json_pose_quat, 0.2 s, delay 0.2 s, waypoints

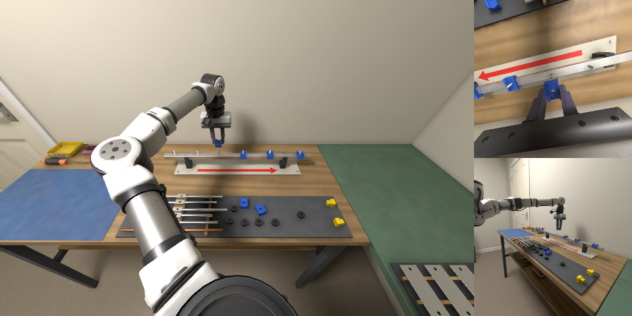R 835 79 944, 0 -1 -100, 1 100 -1, 26. Base. Head 0 42. Camera 254 0 1367, 74 0 -67, 0 -100 0
{"arm": {"position": [0.835, 0.079, 0.944], "rotation": [0.002, -0.004, -1.000, 0.006], "gripper": 0.026}, "base": [0.000, 0.000, 0.000], "head": [0.002, 0.731]}

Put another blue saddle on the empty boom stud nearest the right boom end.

{"arm": {"position": [0.829, 0.079, 0.942], "rotation": [0.002, 0.001, -1.000, 0.007], "gripper": 0.017}, "base": [-0.001, 0.000, 0.000], "head": [0.007, 0.731]}
